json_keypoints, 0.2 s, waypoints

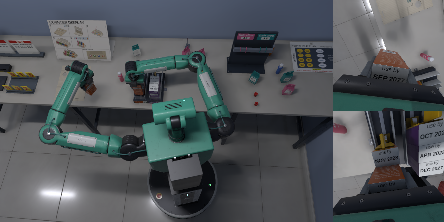R 509 170 166, 0 0 -100, -27 -96 0, 57. L 526 456 272, 10 10 -99, 71 -70 0, 57. Base. Camera -363 57 1658, 41 -2 -91, -19 -98 -6
{"right": {"points": [508.9, 170.3, 285.9, 518.8, 207.2, 165.7, 498.3, 132.6, 166.1]}, "left": {"points": [514.7, 443.2, 390.9, 553.8, 428.4, 272.0, 498.8, 482.7, 272.2]}, "base": [0.0, 0.0, 0.000]}

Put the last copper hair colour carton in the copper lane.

{"right": {"points": [509.5, 169.3, 265.9, 519.8, 204.5, 145.7, 499.9, 132.9, 146.0]}, "left": {"points": [515.2, 443.1, 391.2, 553.1, 429.3, 272.2, 500.3, 481.5, 272.5]}}
